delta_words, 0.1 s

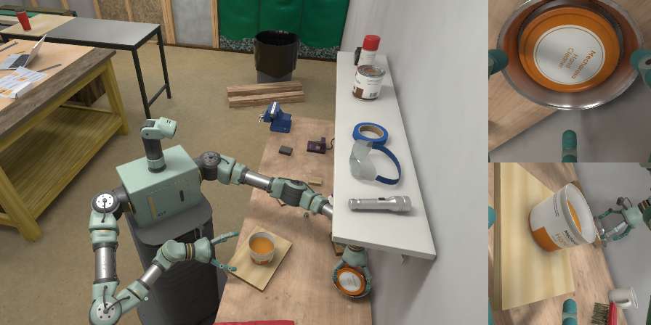R -45 1097 760, 93 25 28, 37 -49 -79, 142, tips 0 -82 146, 71 41 147, -71 41 147. L 429 1143 665, 12 97 -21, 49 13 86, 123, tips 0 70 147, 61 -36 146, -59 -34 146. Camera 1213, 0 65 76, 100 -1 0

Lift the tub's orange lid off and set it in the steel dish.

R right 0t500500501m500500500 L left 13 up 38 away 21 close 2t500499500i498501501m500500500
